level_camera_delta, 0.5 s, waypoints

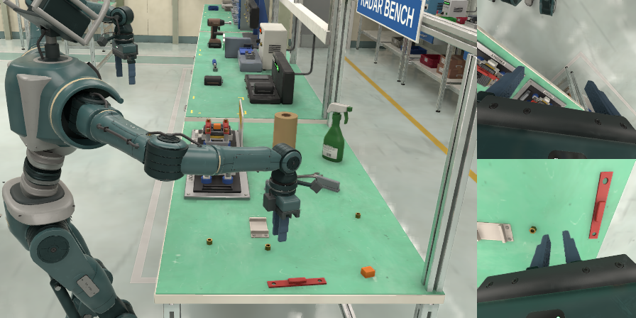R 127 684 1141, 0 100 0, 34 0 -94, 23. L -381 457 1788, 0 100 0, -54 0 84, 110. Base. Camera 1619, 1 39 92, 100 -3 0

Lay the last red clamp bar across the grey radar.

R536511421500523500500 L500500500 B500500500
